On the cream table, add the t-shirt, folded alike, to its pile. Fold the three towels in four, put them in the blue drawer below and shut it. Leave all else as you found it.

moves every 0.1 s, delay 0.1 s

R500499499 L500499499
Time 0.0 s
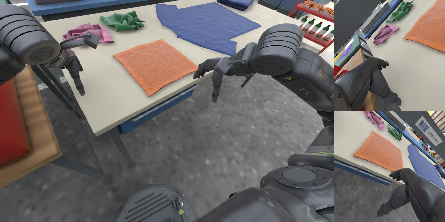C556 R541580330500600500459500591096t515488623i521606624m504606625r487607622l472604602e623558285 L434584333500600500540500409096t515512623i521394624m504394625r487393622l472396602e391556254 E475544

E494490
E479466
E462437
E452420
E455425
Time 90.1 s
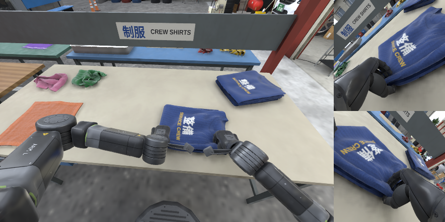C548 R555634318501599512509488599030t515523624i521567626m504568625r487562622l472566609e608614237 L497634325502599512491512401030t515477625i521432626m504432625r487435622l473430609e416584305 E505544

R500504502t500505500i500493500m500496501r500494500l500495500 L499503502t500495500i500506500m500504500r500506499l500505500
R500504502t500505500i500493500m500496501r500494500l500495500 L499504502t500495500i500506500m500504501r500507499l500505500
R500504502t500506500i500493499m500496500r500494499l500495500 L500504502t500494500i500507500m500504501r500506499l500505500
R500505502t499506500i500492499m500495500r500493499l500494500 L499504502t500494499i500507499m500504500r500505500l500506500
R500505502t499506500i500497499m500495500r500494499l500494500 L499505502t500493499i500508499m500505500r500505500l500506500
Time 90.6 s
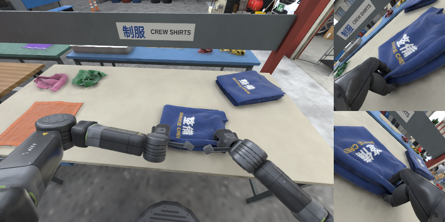C548 R555634320501599512509487599018t516528625i521561626m504561625r487554622l472558609e607614238 L497634326502599512491513401018t515472625i521439626m504439625r487442622l472438609e416584306 E505544

R500505502t499507499m500496500r500494500l501494500 L499505502t500493499i500508499m500505500r500506500l500506500
R500505502t500507499m500495500r500495500l501494500 L499505502i500502499r500506500l500506500
R500505502t500508499m500495500 L499505502t500499500m500505500r500506499l500506500
Rl500497500 Lm500505500r500507499l500506500
Rt500511497i500496499m500498499r501505500l500504500 Lm500505500l500505500
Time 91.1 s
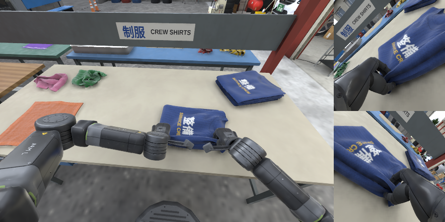C548 R555634321501599512509488599010t515533625i521559625m504556625r487548622l473550610e607614239 L498634328502599512491512401013t515471625i521442625m504444625r487448622l472447610e416584306 E505544

Rt502528489i499487496m501493497r501504500l500504500 Lt500487497i500504499m500501499r501499500l501498500
Rt505541478i499479491m501489495 Lt502469489i499513495m501505497l501497499
Rt506542475i499477489m501487494 Lt505456478i499520491m501509495
Ri499477489 Lt506457476i499522490m501511495
hold
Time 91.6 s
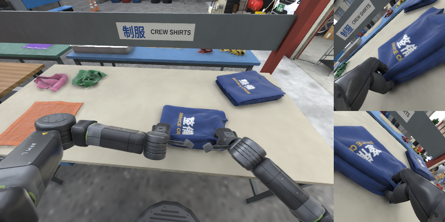C548 R555634321501599512509488599003t516539623i520557625m504556625r488552622l472554610e607614240 L498634327502599512491512401004t515464623i520444625m504446624r488448622l473446609e416584306 E505544

Ri499476489r500499499l500499500 Lt506459477i500523489m501512495r500502499l500501500
Rt505541476m500486494r500498499 Li499524489l500502500
Rt505541475 Lt506458476m500513494r500503500
Rr500498500 Lr500503500l500502500
Ri497476489m502486494r500498500l500499500 Li498525488
